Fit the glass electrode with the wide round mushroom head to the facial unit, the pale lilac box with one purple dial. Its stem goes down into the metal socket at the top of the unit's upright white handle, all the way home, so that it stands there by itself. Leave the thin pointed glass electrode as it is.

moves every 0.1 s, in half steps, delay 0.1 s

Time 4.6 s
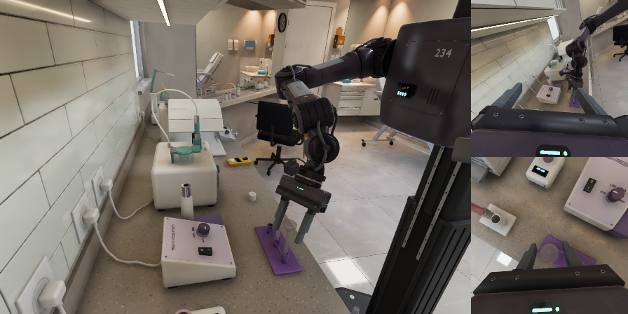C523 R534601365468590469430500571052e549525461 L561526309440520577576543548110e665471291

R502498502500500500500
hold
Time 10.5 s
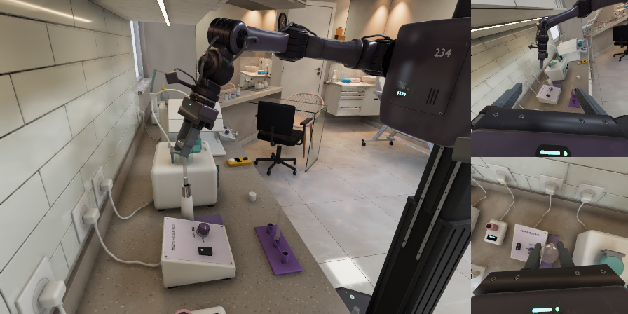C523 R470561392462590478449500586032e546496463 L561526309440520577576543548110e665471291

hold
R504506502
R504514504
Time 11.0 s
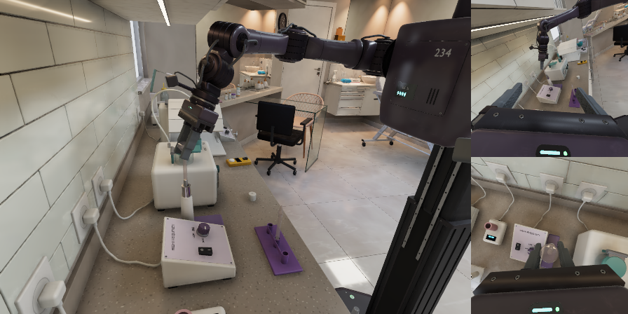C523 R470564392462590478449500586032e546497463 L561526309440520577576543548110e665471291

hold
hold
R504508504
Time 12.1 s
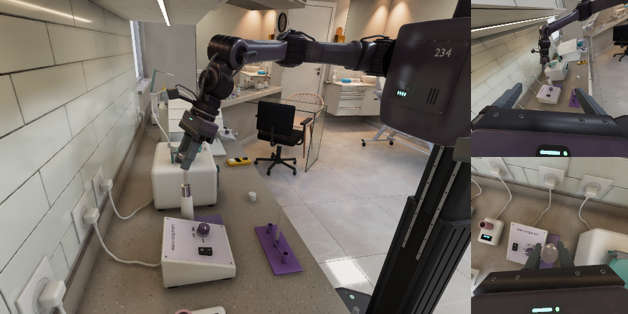C523 R470570392462590477449500586032e546500463 L562526309440520577576543548110e665471291

hold
R502502502500500498514
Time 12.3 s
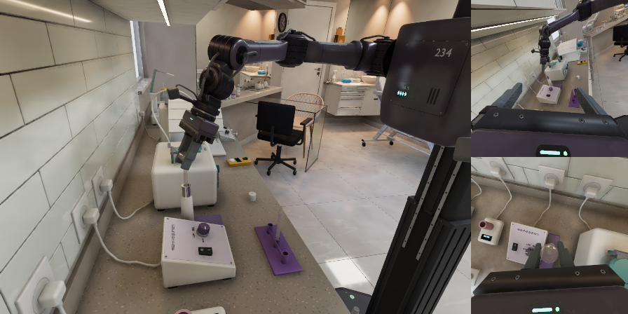C523 R470570392462590477449500586032e546500463 L561526309440520577576543548110e665471291

R502500504500500498518
R504498502500500500500
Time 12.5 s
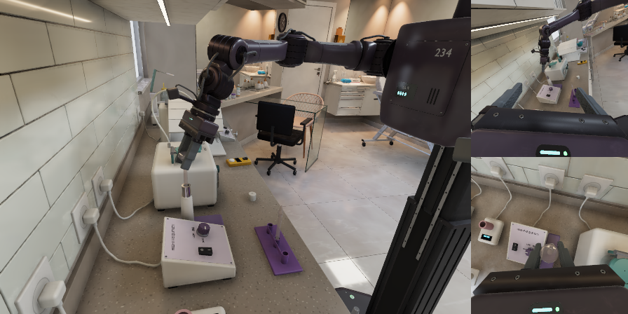C523 R470570392462590478449500586032e546500462 L561527309440520577576543548110e665471291

hold
hold
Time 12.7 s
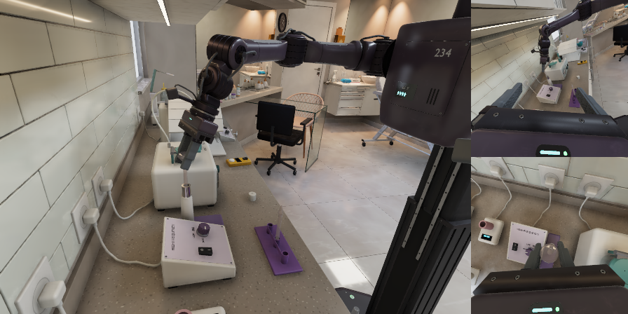C523 R470570392462590478449500586036e546500463 L561527309440520577576543548110e665471291

R502498504
hold
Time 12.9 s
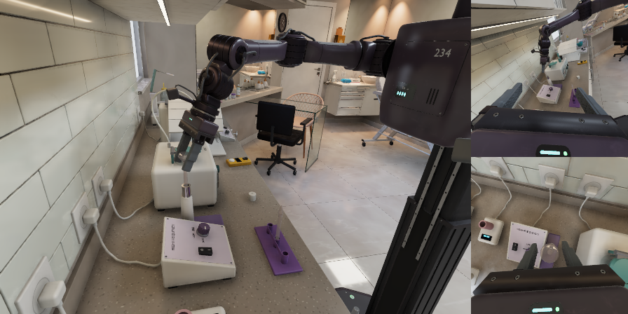C523 R470570392462590478449500586050e546500463 L561526309440520577576543548110e665471291

R506498505500500500540
R519492512500500500540
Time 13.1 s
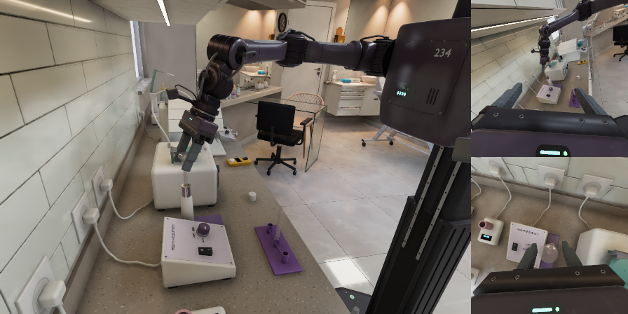C523 R470570392462590478449500586057e546500463 L561526309440520577576543548110e665471291

R535486524500500500540
R552480534500500500532
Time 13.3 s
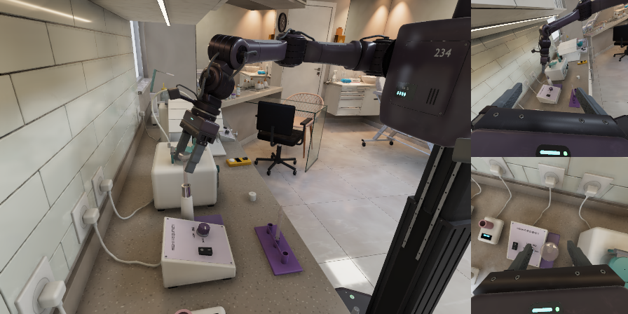C523 R472569393462590478449500586086e546500468 L561527308440520577576543548110e665471291

R564476541
R569472544
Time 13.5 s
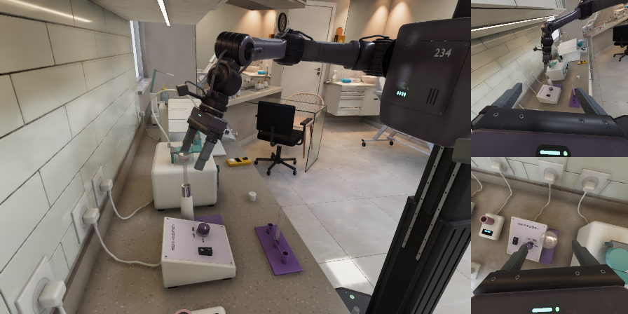C523 R478567397462590478449500586101e547499476 L561526309440520577576543548110e665471291

R568470542
R558472535
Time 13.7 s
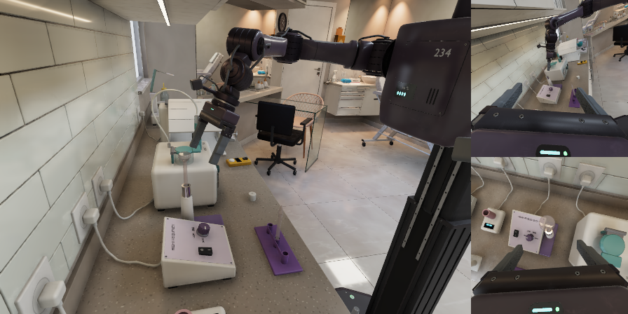C523 R486564401462590478449500586110e548498484 L561526309440520577576543548110e665471291

R545478527e510488533
R526488515e506490517
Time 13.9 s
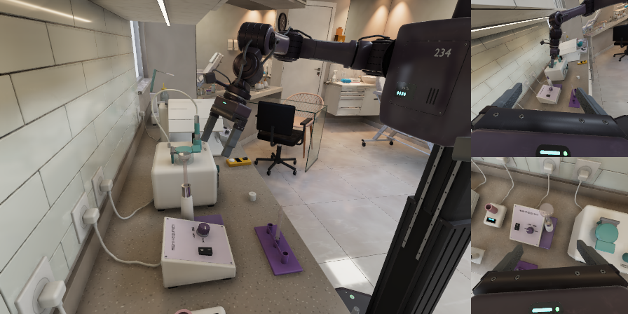C523 R492561405462590478449500586110e549497488 L561526309440520577576543548110e665471291

R509496507
hold
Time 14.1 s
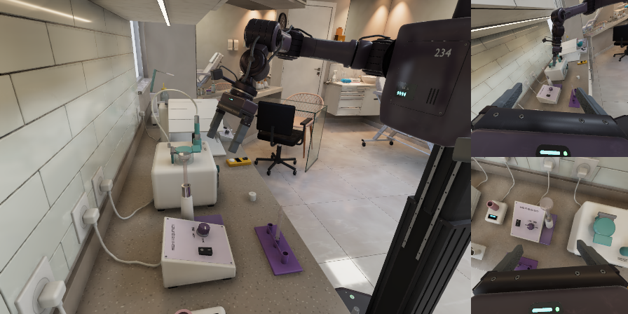C523 R494560406462590478449500586110e550496489 L561526309440520577576543548110e665471291

hold
hold
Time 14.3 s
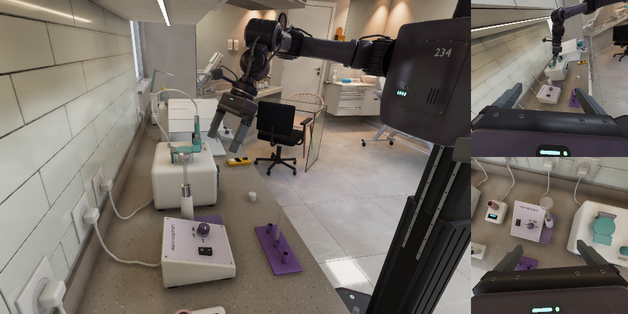C523 R494560406462590478449500586110e550496489 L561527309440520577576543548110e665471291

hold
hold
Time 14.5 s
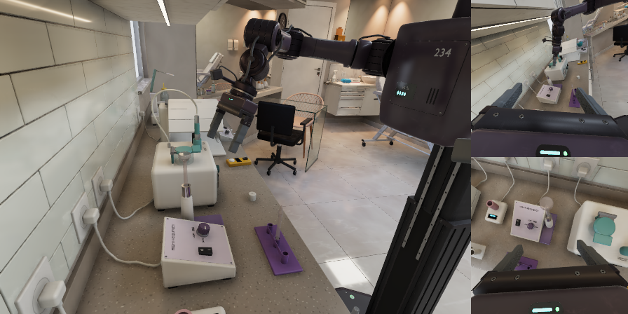C523 R494560406462590478449500586110e550496489 L561527309440520577576543548110e665471291

hold
hold
hold
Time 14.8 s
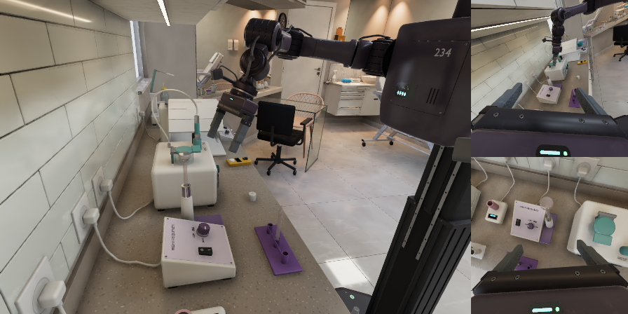C523 R494560406462590478449500586110e550496489 L561526309440520577576543548110e665471291

hold
hold
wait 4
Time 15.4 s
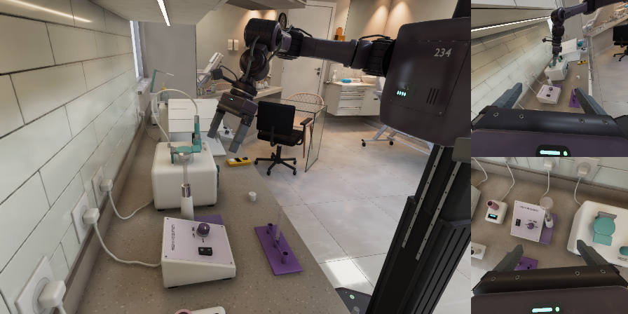C523 R494560406462590478449500586110e550496489 L561526309440520577576543548110e665471291

hold
hold
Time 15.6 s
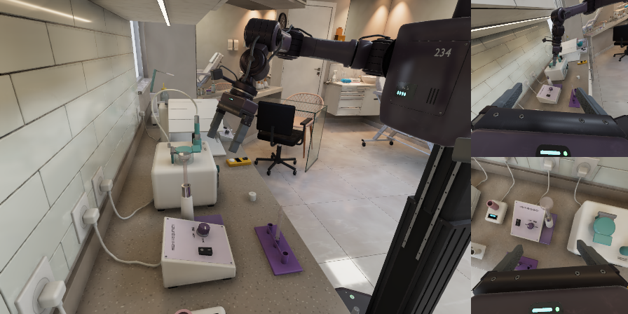C523 R494560406462590478449500586110e550496489 L561526309440520577576543548110e665471291

done
